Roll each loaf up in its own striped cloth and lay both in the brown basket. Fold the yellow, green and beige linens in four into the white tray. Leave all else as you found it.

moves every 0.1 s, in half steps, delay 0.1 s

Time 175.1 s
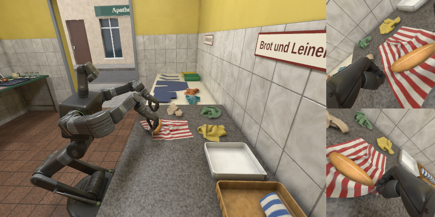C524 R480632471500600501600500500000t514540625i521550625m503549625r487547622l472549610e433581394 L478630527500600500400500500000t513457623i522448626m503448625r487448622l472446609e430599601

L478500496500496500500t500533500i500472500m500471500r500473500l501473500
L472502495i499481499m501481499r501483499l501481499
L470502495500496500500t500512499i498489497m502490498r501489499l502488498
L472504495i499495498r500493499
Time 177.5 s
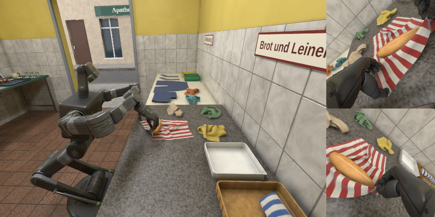C524 R480632471500600501600500500000t514540625i521550625m503549625r487547622l472549610e433581394 L462646522500600500400500491060t515491624i521415625m504416626r487415622l473413609e432606599

hold
hold
L500498500
hold
hold
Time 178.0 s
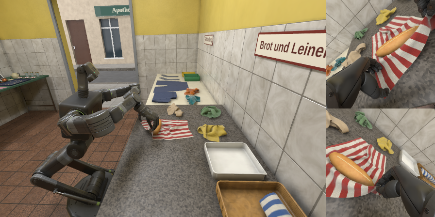C524 R480632471500600501600500500000t514540625i521550625m503549625r487547622l472549610e432580394 L462647522500600500400500491060t515491624i521415625m504416626r487415622l473413609e432606599

hold
L498502500
L498504500
L498504500
L498506500
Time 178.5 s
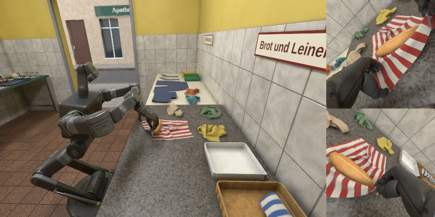C524 R480632471500600501600500500000t514540625i521550625m503549625r487547622l472549610e432580394 L462647522500600500400500491060t515491624i521415625m504416626r487415622l473413609e432607599

Lm500499500
hold
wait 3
Lt500494500i500505500m500505500r500505500l500504500
L496502500
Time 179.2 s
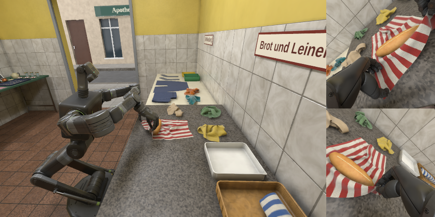C524 R480632471500600501600500500000t514540625i521550625m503549625r487547622l472549610e432580394 L462647522500600500400500491060t515491624i521415625m504416625r487415622l473413609e432607599

Li500505500r500505500l500504500
L498504502t500495500i500505500m500505500r500505500l500504500
Lt500496500i500505500m500505500r500505500l500504500
Lt500496500i500505500r500505500l500504500
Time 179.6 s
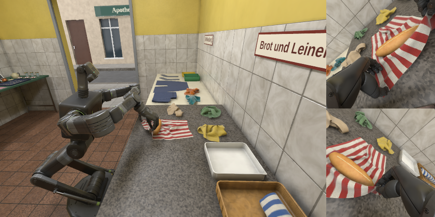C524 R480632471500600501600500500000t514540625i521550625m503549625r487547622l472549610e432580394 L462647522500600500400500491050t515486624i521421625m504422625r487422622l473419609e432607599

Lt500496500i500505500m500504500r500505500l500504500
L498504500t500496500i500505500m500504500r500505500l500504500
Lt500495500i500505500m500504500r500505500l500504500
Li500505500m500504500r500505500l500504500
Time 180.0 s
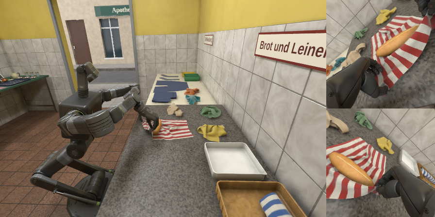C524 R480632471500600501600500500000t514540625i521550625m503549625r487547622l472549610e432580394 L462647522500600500400500491041t515484624i521427625m504427625r487428622l473424609e432607599

Lt500495500i500505500m500504500r500505500l500504500
Li500505500m500504500r500505500l500504500
Lt501495500i500505500m500504500r500505500l500504500
Lt501495500i500505500m500504500r500505500l500505500
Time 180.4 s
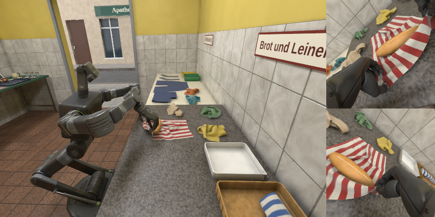C524 R480632471500600501600500500000t514540625i521550625m503549625r487547622l472549610e432580394 L462647522500600500400500491033t514480624i521432625m504432625r487434622l473429609e432607599

Li500505500m500504500r500505500l500505500
Lt500495500i500505500m500504500r500505500l500505500
Lt500495500i500506500m500504500r500505500l500506500
Lt500495500i500506500m500505500r500505500l500506500
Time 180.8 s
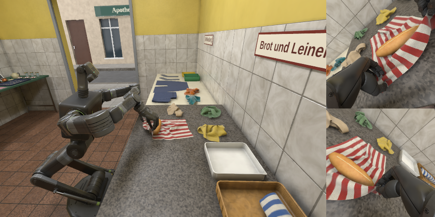C524 R480632471500600501600500500000t514540625i521550625m503549625r487547622l472549610e432580394 L462647522500600500400500491023t515476624i521438626m504437625r487441622l472435609e432607599

Lt500495500i500506500m500505500r500505500l500506500
Lt500495500i500506500m500505500r500505500l500506500
L496504502t500494500i500506500m500505500r500505500l500506500
Lt500494500i500507499m500505500r500505500l500506500
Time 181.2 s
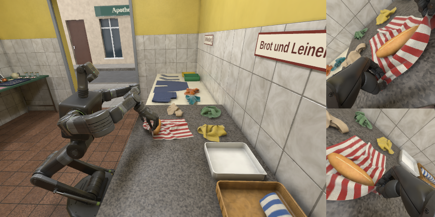C524 R480632471500600501600500500000t514540625i521550625m503549625r487547622l472549610e432580394 L462647522500600500400500491011t515470624i521445626m504443625r487447622l472443610e432607599

Lt500494500i500507499m500505500r500506500l500506500
Lt500494500i500506498m500505500l500505500
Lt500494500m500505500
Lt500497500m500505500
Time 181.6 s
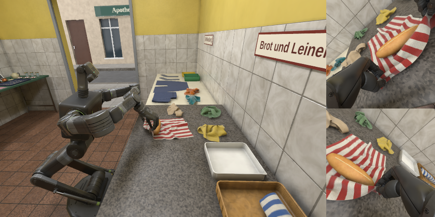C524 R480632471500600501600500500000t514540625i521550625m503549625r487547622l472549610e432580394 L462647522500600500400500491001t515465625i522450625m504449625r487453622l472450610e432607599

L500504500t501485495i498508497m500503498
Lt503472488i497515494m501507496
L498504502t505462481i497521490m501509494
hold
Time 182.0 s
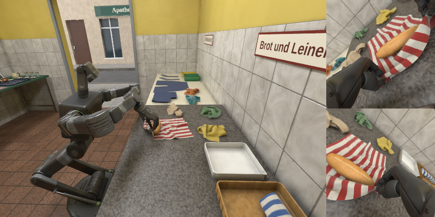C524 R480632471500600501600500500000t514540625i521550625m503549625r487547622l472549610e432580394 L462647522500600500400500491000t515464625i523451625m504450625r487453622l472451610e432607599

Lm501510494
hold
Lm502510495
L498504502
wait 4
L498506502
hold
L498504502
hold
hold
hold
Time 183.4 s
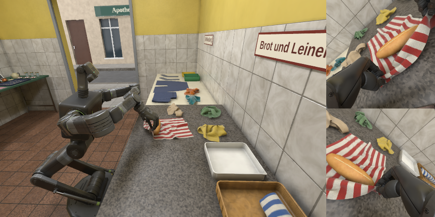C524 R480632471500600501600500500000t514540625i521550625m503549625r487547622l472549610e432580394 L462647522500600500400500491000t514463625i521450625m504450625r487453622l472451610e432607599

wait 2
R500498500 L500492502
R502496500498500500500 L504480504502504500500
R504496500498498500500 L513466506500506500500
R506494501 L521456508500508500500
R506496499 L527456509
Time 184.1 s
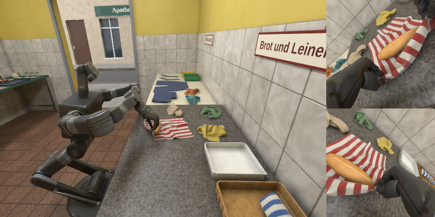C524 R481632471500600500600500501000t514540625i521550625m503549625r487547622l472549610e433580394 L465642523500600500400500494000t514463625i521450625m504450625r487453622l472451610e431604600

R506496499500498500500 L533462508
R506496499 L540470506
R506496501500498500500 L546474507
R506496501 L547480507
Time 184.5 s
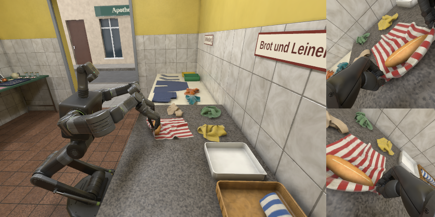C524 R483632471500600500600500502000t514540625i521550625m503549625r487547622l472549610e433580394 L472635525500600500400500496000t514463625i521450625m504450625r487454622l472451610e431601600

R506496501500498500500 L546484505
R504496500 L536490504e505492490
R502496500 L526494503
L512496501
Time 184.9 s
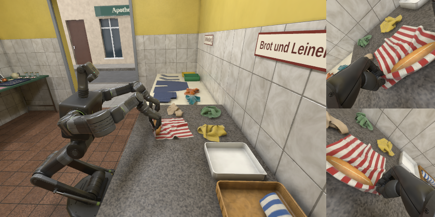C524 R484631471500600500600500503000t514540625i521550625m503549625r487547622l472549610e433581395 L482633526500600500400500496000t514463625i521450625m504450625r487453622l472451610e432600598

hold
hold
hold
R508498499 L506500501
R518500498 L516500502
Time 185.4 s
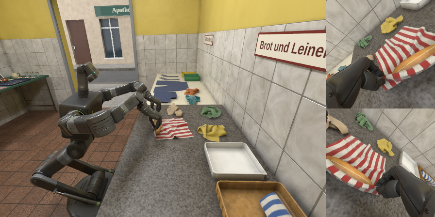C524 R484631471500600500600500503000t514540625i521550625m503549625r487547622l472549610e433581395 L483632526500600500400500496000t514463625i521450625m504450625r487454622l472451610e432600598

R526504499 L526500503
R532506500 L532498502
R534508500 L534502502
R534510500 L534506502500500498500
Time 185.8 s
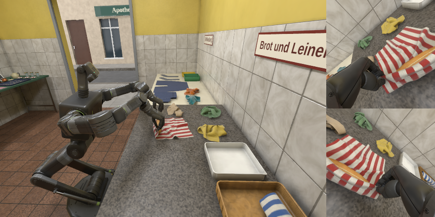C524 R491632471500600500600500503000t514540625i521550625m503549625r487547622l472549610e435582397 L489633526500600500400500496000t514463625i521450625m504450625r487454622l472451610e433601596

R532512500 L532512502
R530516499 L528516501
R528520499 L526520501
R526522499 L526522501
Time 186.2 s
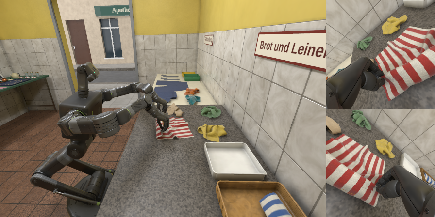C524 R498636471500600500600500503000t514540625i521550625m503549625r487547622l472549610e437585399 L496636527500600500400500496000t514463625i521450625m504450625r487454622l472451610e435603594

R522522500 L522522500
R518522500 L518520502
R514516502 L512516501
R508512501 L508512501e502500496
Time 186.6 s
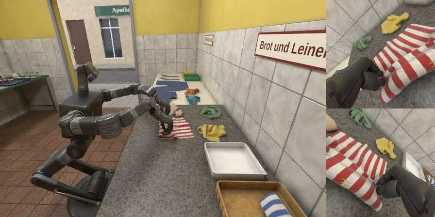C524 R503641471500600500600500503000t514540625i521550625m503549625r487547622l472549610e439588401 L501641527500600500400500496000t514463625i521450625m504450625r487454622l472451610e436606593

R502506500
hold
hold
hold
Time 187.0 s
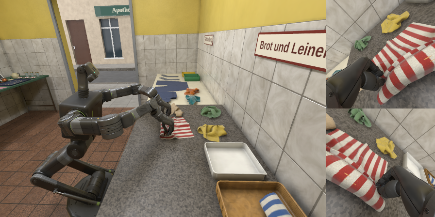C524 R504642471500600500600500503000t514540625i521550625m503549625r487547622l472549610e439588401 L502642527500600500400500496000t514463625i521450625m504450625r487454622l472451610e436605593

R504500498500498500500 L504500500
R510500499 L510500499
R518500500 L516500498
R522500502 L520500498
R522500502 L522500500
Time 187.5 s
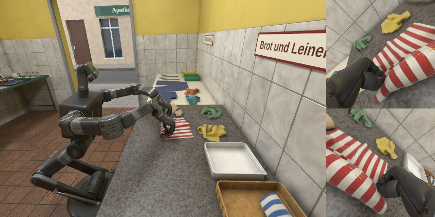C524 R507643471500600500600500504000t514540625i521550625m503549625r487547622l472549610e440589402 L505643527500600500400500496000t514463625i521450625m504450625r487454622l472451610e437605591

R520500502 L522500500
R516500500e507500513 L516498500
R512498499e505498511 L512498499
R506496501e503496508
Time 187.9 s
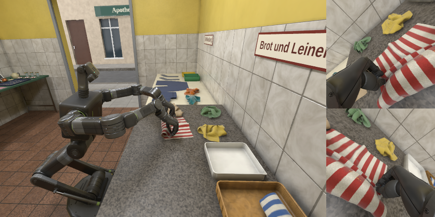C524 R511643471500600500600500504000t514540625i521550625m503549625r487547622l472549610e441589404 L509643527500600500400500496000t514463625i521450625m504450625r487454622l472451610e438606589

Re502498504
hold
hold
R498498500
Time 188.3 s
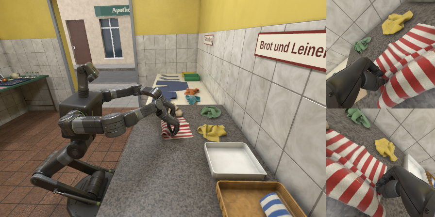C524 R512643471500600500600500504000t514540625i521550625m503549625r487547622l472549610e442588405 L510643527500600500400500496000t514463625i521450625m504450625r487454622l472451610e438606589

Rt505535482i497479490 Lr500499500
R502498500t504524488i498488494m501498497r500505500l499505500 L502498500t504474489i499512495m501503497r500494500l499495500
R506498501t502503497i500508501m501511500r500513500l498515501 L506498501t502495497i500493501m500491500r500487500l498485501
R508498501t501487500i500518500m501517501r500521500l500520500 L508498499t501511500i500482500m500486500r499480500l500478500
R506498501t502483500i502518500m500514500r500518501 L508498499t501516500i499482500m500486499r501486500l501484500
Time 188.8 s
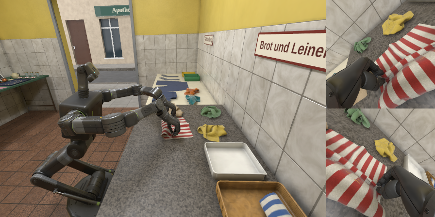C524 R513643471500600500600500504003t515539623i520557626m504558625r487559622l471562610e442589406 L511643527500600500400500496003t515461623i522444626m504443625r487441622l470437610e438606589

R506498501t501483501i501514499m500512500r500511500 L506496501t500517501i499484499m500487500r501491500l501493499
R506498501t500493501i500506500m500506500l501505499 L506496501t500507500i500494499m500493500r501495500l501497499
Ri500501500
Rl500502500 Lt500499500i500501500
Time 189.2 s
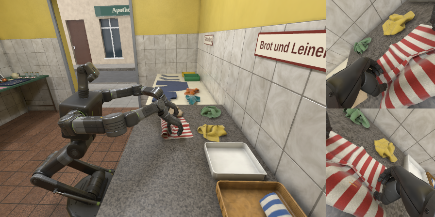C524 R515643471500600500600500504031t515524625i521570625m504569625r487570622l473571609e442589406 L513643527500600500400500496031t515477624i521430625m504431625r488431622l472429609e439606588

Rt500501500
hold
R500494500t500498499i500502500m500502500r500502500l500502500 Lt500504500i500496500m500496500r500496500l500496500
R502484498t500493500i500507500m500508500r500507500l500507500 L500488500t500510500i500491500m500490500r500490500l500491500
R504472498t500488500i500512500m500512500r500512500l500511500 L502476500t500512500i500488500m500488500r500488500l500488500
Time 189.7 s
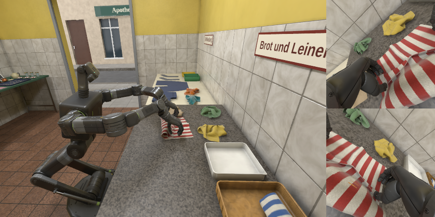C524 R515642471500600500600500504035t515522624i521572625m504572625r487573622l472575609e442589406 L513643527500600500400500496038t515479624i521426625m504426625r488426622l472424609e439606588

R510460501l500510500 L506464499498502500500i500492500
R518456502 L512462499
R532466503 L524468503500498500500
R544484505500502500500 L534478502500494502500
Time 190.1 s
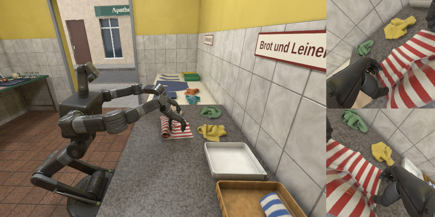C524 R520634472500600500600500504054t515512625i521581625m504582625r487582622l472584609e443586410 L516636527500600500400500496055t515488624i521419625m504418625r488418622l472416609e440602585

R551494510 L540488502500490500500
R551498512 L542496503500490500500e514488463
R547508511500496498500 L538506502500490498500
R539518508500494498500 L530516501500492498500
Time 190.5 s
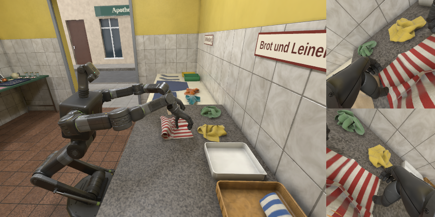C524 R531635474500600500600500505054t515512625i521582625m504582625r487582622l472585609e447589419 L525635528500600499401499489055t515488624i521419625m504418625r488418622l472416609e443600578

R529520507 L520522500500494500500
R518518504500498498500 L512518501
L502508500
hold
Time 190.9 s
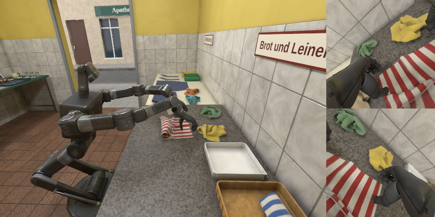C524 R536639475500600500600500507054t515512625i521582625m504582625r487582622l472585609e448592423 L529639528499600499401499486055t515488624i521419625m504418625r488418622l472416609e444602575

R496498500
hold
hold
hold
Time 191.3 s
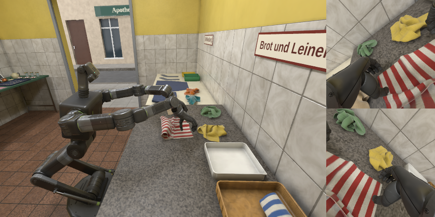C524 R536639475500600500600500507054t515512625i521582625m504582625r487582622l472585609e448592423 L528639528499600499401499486055t515488624i521419625m504418625r488418622l472416609e444602575

R496512500500498500500 L500512500500502498500
R494526499500496500500 L500528502502506498500
R494534497 L500536504502508500500
R496530498500498500500 L500530502500508500500
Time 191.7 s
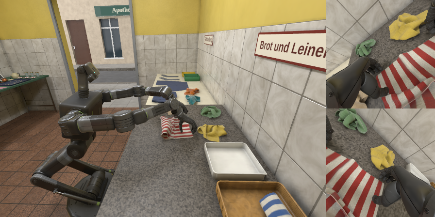C524 R535644475500600500600500508054t515512625i521582625m504582625r487582622l472585609e449594422 L529644528500600500401500490055t515488624i521419625m504418625r488418622l472416609e443605576

R496518498 L498516500500506498500
L498504500
R496496500
hold
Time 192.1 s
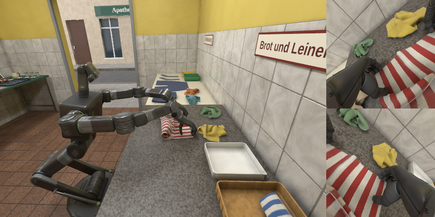C524 R535647474500600500600500509054t515512625i521582625m504582625r487582622l472585609e449596421 L529647528501600501400501492055t515488624i521419625m504418625r488418622l472416609e443607577

hold
R498500500 L498500500
R498502500 L498502500
R498504500 L498504500
R498504500 L496504500
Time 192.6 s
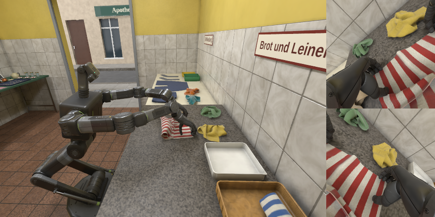C524 R535647474500600500600500509054t515512625i521582625m504582625r487582622l472585609e449596422 L529647528501600500400501492055t515488624i521419625m504418625r488418622l472416609e443607577

R498506500 L496506500
R498508500 Lm500500501
L498506500500500502500t500500501
hold
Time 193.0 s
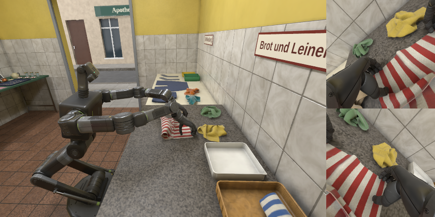C524 R535647474500600500600500509054t515512624i521582625m504582625r487582622l472585609e449596422 L529647528501600500400501492055t515488624i521418625m504418625r488418622l472416609e443607577

hold
Rt500504500i500497500m500498501r500497500l500498500 Lt500497500i500503500m500503500r500503500l500503500
Rt500507500i500495500m500495500r500495500l500496500 Lt500495500i500505500m500505500r500505500l500505500
R496506500t500506500r500495500 Li500505500l500505500
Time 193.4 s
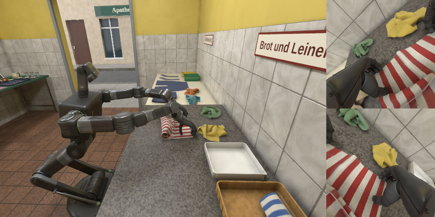C524 R535647474500600500600500509051t515514624i521579625m504580625r487580622l472582609e449596422 L529647528501600500400501492052t515487625i521421625m504420625r488420622l472418609e443607577

Rt500505500i500495500m500495500r500495500l500496500 Li500505500m500505500r500505500l500505500
R498506500t500505500i500495500m500495500r500494500l500496500 Lt500495500i500505500m500505500r500505500l500505500
Ri500495500r500494500l500496500 Li500505500m500505500r500505500l500505500
Rt500505500i500495500m500496500r500494500l500496500 L498504502t501495500i500505500m500505500r500505500l500505500
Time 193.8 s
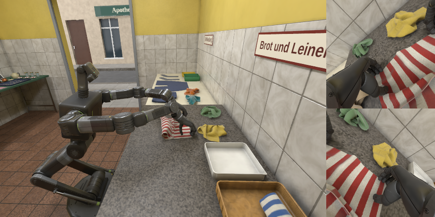C524 R535647475500600500600500509042t514517625i521574625m504574625r487573622l472577609e449596422 L529647528500600500400500492043t514484625i521426625m504426625r488426622l472425609e443607577

Ri500495500m500496500r500494500l500496500 Lt501495500i500504500m500505500r500505500l500505500
Rt501505500i500495500m500496500r500494500l500496500 Lt501494500i500505500m500505500r500505500l500505500
Rt501506500i500495500m500496500r500494500l500496500 L498506500t500494500i500504500m500504500r500505500l500505500
Rt501506500i500495500m500496500r500494500l500495500 Lt500494499i500505500m500504500r500505500l500505500
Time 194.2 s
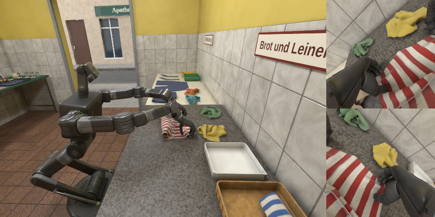C524 R535647475500600500600500509034t515520625i521568625m504569625r487565622l472572609e449596422 L529647528500600500400500492032t515480625i521432625m504432625r488433622l472431609e443607577

R498504498t500506500i500495500m500496501r500494500l500495500 Lt500494499i500504500m500504500r500505500l500505500
Rt500507500i500495500m500496501r500494500l500495500 Lt501494500i500504500m500504500r500505500l500505500
R498506500t500507500i500495500m500495500r500494500l500494500 Li500504500m500504500r500505500l500505500
R498506500t500507500i500494500m500494500r500494500l500494500 Lt500496500i500504500m500504500r500505500l501505500
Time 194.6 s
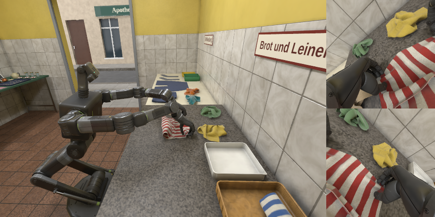C524 R535647475500600500600500509022t515525625i521562626m504564626r487558622l472566609e449596422 L529647528501600500400501492022t515474625i521436625m504437625r488439622l472437609e443607577

Rt500507500i500494500m500495500r500494499l500494500 Lt500494500i500504500m500504500r500505500l501505500
Rt500508499i500494500m500495500r500494499l500494500 Lt500494500i500504500m500504500r500505500l500505500
Rt500508499i500494500m500495500r500494500l500494500 Lt500494500i500504500m500504500r500505500l500505500
Rt500508500i500494500m500495500r500495500l500494500 Lt500493499i500505500m500504500r500506500l500505500
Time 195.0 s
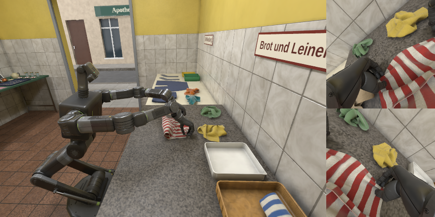C524 R535647475500600500600500509008t515533625i521555626m504557625r487550622l472558610e449596422 L529647528500600500400500492013t515470625i521441625m504442625r488445622l472444609e443607577

Rt500506500i500494499m500495500l500494500 Lt500493499i500505500m500504500r500506500l500505500
Rt500506500i500494499m500495500l500494500 Lt500493499i500505500m500505500r500506500l500505500
Rt500507500m500495500l501494500 Lt500495500i500505500m500505500l500504500
Rt501503499i500496499m500495500 Lt500496500i500505500m500505500
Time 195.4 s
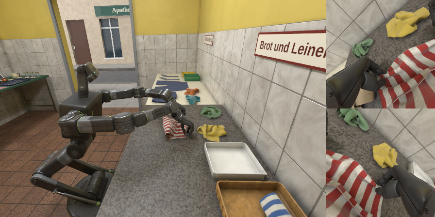C524 R535647475500600500600500509000t514537626i522550626m504551626r487547621l472551610e449596422 L529647528501600500400501492000t515463624i521447626m504448625r488452622l472450609e443607577

Rt501511497i499494498m500498499 L498508500t500495500i500505499m500505500
Rt503525490i498487494m500494496 Lt500494500i500505499m500505500
Rt505537483i497481491m501491495
Rt505539480i497478489m501490494 L498508502t502484495i499509497m501504498
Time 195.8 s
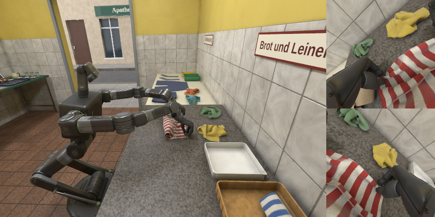C524 R535647475500600500600500509000t514539625i521550626m504550625r487547621l473548610e449596422 L529647528501600500400501492000t515462626i521449626m504451626r488453622l472451609e443607577

L498508502t503471487i498517493m501508496
Lt505462479i497522489m501511493
L498506502t505462480m501511494
hold
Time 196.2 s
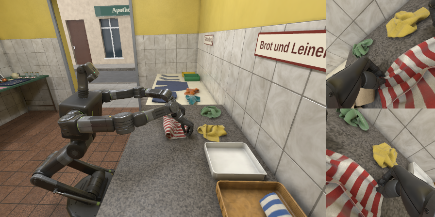C524 R535647475500600500600500509000t514540625i522550626m505550625r487547621l473548610e449596422 L529647528501600500400501492000t516461625i522450626m506451626r488453622l472451609e443607577

L498506500
hold
R498508498
hold
R498506498
hold
L498508500
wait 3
L498506502
hold
hold
R494498497 L496496504
R489486495 L491484505500502502500
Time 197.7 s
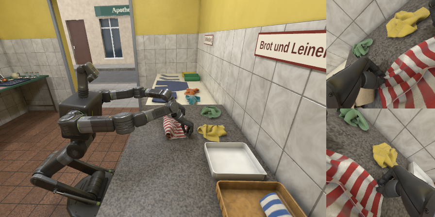C524 R535647475500600500600500509000t514540625i522550626m505550625r487547621l473548610e449596422 L529647528500600500400500492000t516461625i522450626m506451626r488453622l472451609e443607577

R481470492500502502500 L485468504500506500500
R473458493 L477456506500506500500
R466454494500502500500 L473452505500504500500
R466458498 L472456501
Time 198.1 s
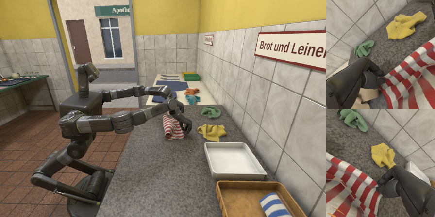C524 R530640473500600500600500508000t514540625i522550626m505550625r487547621l473548610e447591417 L525639529500600500400500496000t516461625i522450626m506451626r488453622l472451609e442604581

R468462498 L468462500
R466464500 L464464498
R462468498 L460470500e490484519
R456474499 L456476499e490486521
